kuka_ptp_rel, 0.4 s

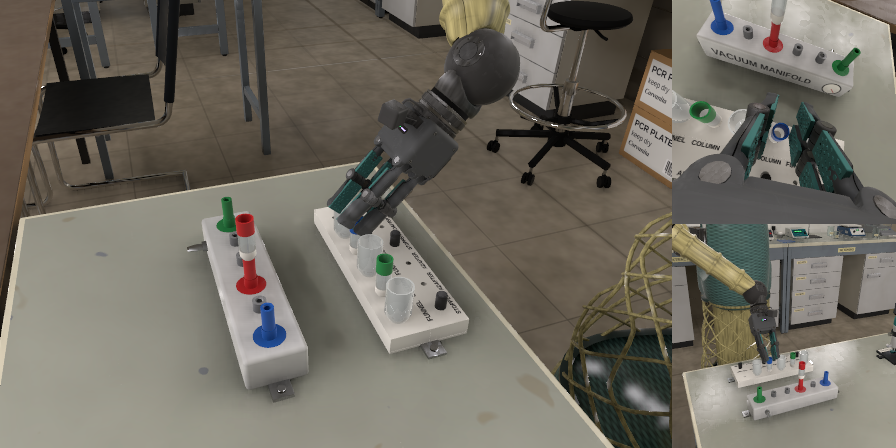R joints 116 15 52 114 50 53 107, 750 96 91, 66 15 -74, 24 -97 1, 25. Torso joints 544. Camera 843 707 497, -9 -82 -57, -99 11 1

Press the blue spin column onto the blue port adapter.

PTP_REL {A1 -0.64, A2 -0.17, A3 -0.19, A4 -0.21, A5 -0.72, A6 0.08, A7 0.40}
